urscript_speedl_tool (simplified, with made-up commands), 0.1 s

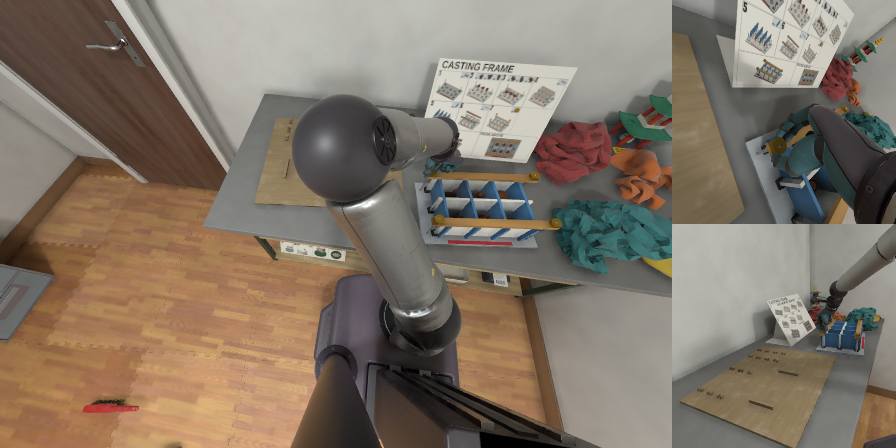R 299 552 457, -1 100 -1, 81 1 58, 25, tips 16 27 125, 24 65 125, 6 67 125, -10 40 66, -22 39 60. Base. Camera 670, 0 90 44, 100 0 0

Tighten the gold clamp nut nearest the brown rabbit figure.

speedl(in_tool([0.002, -0.008, 0.000, -0.03, -0.02, -0.07]), a=5)
rq_move(195)
set_thumb([0.000, 0.000, 0.000])
set_index([0.000, 0.000, 0.000])
set_middle([0.000, -0.009, 0.000])
set_ring([0.000, 0.000, 0.000])
set_little([0.000, 0.000, 0.000])
set_base([0.000, 0.000, 0.00])
